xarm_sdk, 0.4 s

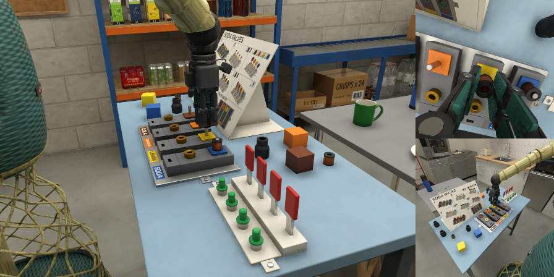R 643 -222 95, 0 0 -100, 4 -100 0, 23. Base. Camera 445 -998 405, 23 88 -42, 96 -27 -4
arm.set_servo_cartesian([643.3, -222.0, 94.7, 179.9, -0.1, 2.1])
arm.set_gripper_position(176)
base.move(0.0, 0.0, 0.0)

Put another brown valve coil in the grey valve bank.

arm.set_servo_cartesian([643.5, -221.3, 66.1, 180.0, -0.3, 2.1])
arm.set_gripper_position(0)
base.move(0.2, 0.0, 0.0)
